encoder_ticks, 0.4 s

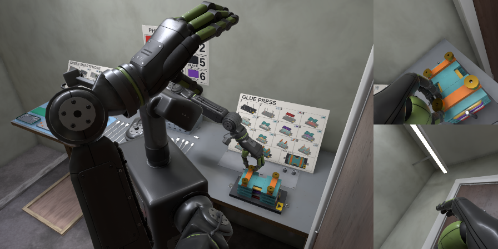R joints 51 140 52 91 -55 74 -140, 55 -198 771, 91 15 -39, 39 4 92, 96, tips 15 -12 123, 21 106 124, 4 106 125, -13 107 122, -28 104 102. L joints 99 45 -109 110 87 -39 8, 461 89 107, 0 0 -100, -52 85 0, 17, tips 15 -31 124, 24 -64 125, 5 -62 124, -10 -43 56, -22 -41 51. Torso joints 443. Base. Camera -174 -555 920, 38 74 -55, 87 -49 -4
2631,3637,2634,3082,1419,2886,457,96,15,-12,123,21,106,124,4,106,125,-13,107,122,-28,104,102,3175,2562,808,3299,3041,1601,2134,17,15,-31,124,24,-64,125,5,-62,124,-10,-43,56,-22,-41,51,443,0,0,2048

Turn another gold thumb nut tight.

2631,3636,2634,3082,1419,2886,457,96,15,-12,123,21,106,124,4,106,125,-13,107,122,-28,104,102,3172,2561,814,3292,3066,1599,2091,2,12,-62,110,21,-47,119,6,-50,118,-10,-43,56,-22,-41,51,443,0,0,2048
